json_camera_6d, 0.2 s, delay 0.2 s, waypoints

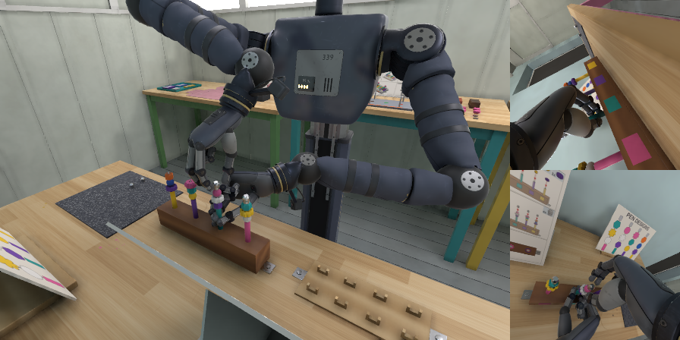R -74 20 525, 3 92 40, -84 24 -48, 21, tips 15 29 124, 24 65 125, 7 65 125, -10 40 66, -21 39 59. L -74 101 556, -53 60 -59, 83 24 -51, 0, tips 15 -39 123, 24 -54 125, 7 -49 125, -10 -43 56, -22 -42 51. Base. Camera 407, -3 -89 -46
{"right": {"position": [-0.074, 0.020, 0.525], "rotation": [0.538, 0.320, -0.780, -0.842, 0.241, -0.482], "gripper": 0.021, "thumb": [0.015, 0.029, 0.124], "index": [0.024, 0.065, 0.125], "middle": [0.007, 0.065, 0.125], "ring": [-0.010, 0.040, 0.066], "little": [-0.021, 0.039, 0.059]}, "left": {"position": [-0.074, 0.101, 0.556], "rotation": [0.165, 0.760, 0.629, 0.830, 0.237, -0.505], "gripper": 0.000, "thumb": [0.015, -0.039, 0.123], "index": [0.024, -0.054, 0.125], "middle": [0.007, -0.049, 0.125], "ring": [-0.010, -0.043, 0.056], "little": [-0.022, -0.042, 0.051]}, "base": [0.000, 0.000, 0.000]}

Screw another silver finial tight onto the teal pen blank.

{"right": {"position": [-0.074, 0.018, 0.526], "rotation": [0.986, 0.036, -0.166, -0.166, 0.394, -0.904], "gripper": 0.021, "thumb": [0.015, 0.029, 0.124], "index": [0.024, 0.064, 0.125], "middle": [0.007, 0.065, 0.125], "ring": [-0.010, 0.041, 0.065], "little": [-0.022, 0.040, 0.059]}, "left": {"position": [-0.070, 0.098, 0.562], "rotation": [0.172, 0.757, 0.630, 0.830, 0.233, -0.507], "gripper": 0.000, "thumb": [0.019, -0.072, 0.106], "index": [0.017, -0.029, 0.112], "middle": [0.005, -0.037, 0.117], "ring": [-0.010, -0.044, 0.056], "little": [-0.021, -0.041, 0.051]}, "base": [0.000, 0.000, 0.000]}
